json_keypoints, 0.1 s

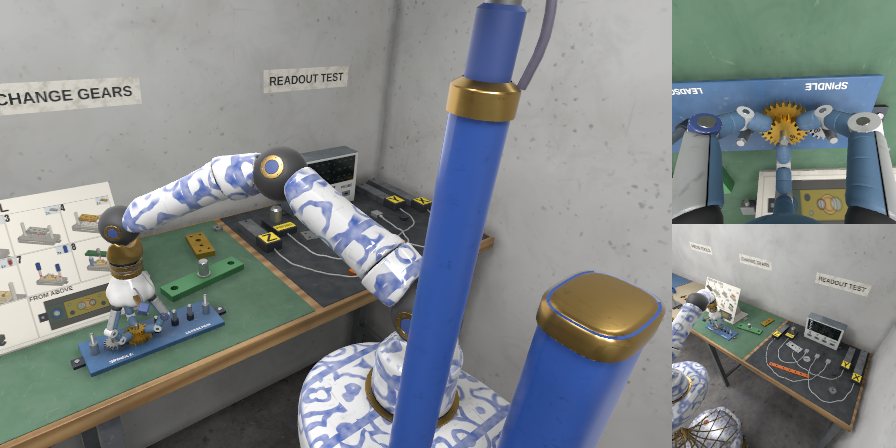R 544 310 24, -3 0 -100, 53 85 -1, 29, tips 0 -23 132, 21 11 132, -18 10 131. Base. Camera -292 498 704, 68 -58 -45, -62 -78 7
{"arm": {"points": [547.3, 309.1, 144.4, 530.8, 288.9, 24.8, 556.5, 330.3, 24.2], "thumb": [0.0, -22.7, 131.5], "index": [21.5, 10.9, 131.9], "middle": [-17.9, 9.8, 131.1]}, "base": [0.0, 0.0, 0.000]}

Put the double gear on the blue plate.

{"arm": {"points": [547.6, 308.8, 143.9, 530.6, 288.1, 24.3, 556.7, 330.3, 23.6], "thumb": [0.0, -23.1, 131.1], "index": [22.1, 10.8, 131.6], "middle": [-17.6, 10.2, 131.2]}, "base": [0.0, 0.1, 0.000]}
